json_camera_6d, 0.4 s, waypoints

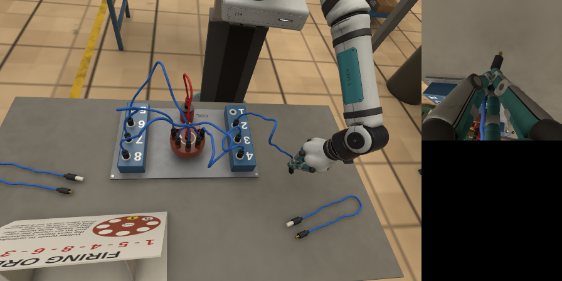R 280 76 767, -34 33 88, -81 37 -45, 0, tips 0 -5 148, 9 -3 152, 4 5 151, -4 11 152, -9 -4 152. Base. Camera 1537, 12 -53 -84
{"arm": {"position": [0.280, 0.076, 0.767], "rotation": [0.471, 0.870, -0.145, -0.815, 0.367, -0.449], "gripper": 0.000, "thumb": [0.000, -0.005, 0.148], "index": [0.009, -0.003, 0.152], "middle": [0.004, 0.005, 0.151], "ring": [-0.004, 0.011, 0.152], "little": [-0.009, -0.004, 0.152]}, "base": [0.000, 0.000, 0.000]}

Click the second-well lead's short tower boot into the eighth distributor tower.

{"arm": {"position": [0.314, 0.078, 0.782], "rotation": [0.560, 0.822, -0.104, -0.749, 0.448, -0.489], "gripper": 0.034, "thumb": [0.000, 0.017, 0.132], "index": [-0.028, 0.009, 0.126], "middle": [-0.017, -0.023, 0.126], "ring": [0.017, -0.023, 0.125], "little": [0.029, 0.010, 0.125]}, "base": [0.000, 0.000, 0.000]}
